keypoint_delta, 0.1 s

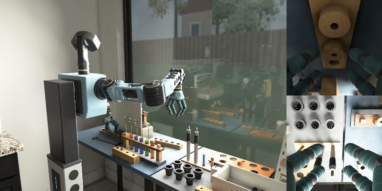R 182 333 1262, 0 100 0, -71 -1 71, 28, tips 18 -23 131, 19 22 131, -19 22 131, -19 -22 131. L -260 629 1826, 34 87 -37, 73 0 68, 39, tips 18 28 131, 19 -27 131, -19 -27 131, -19 28 131. Base. Camera 673, 0 18 98, 100 2 0

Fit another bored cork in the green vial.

R500500500503500497497500503t500500500i500500500m500500500r500499500 L500500500493500493507501507t500495500i500505500m500505500r500494500
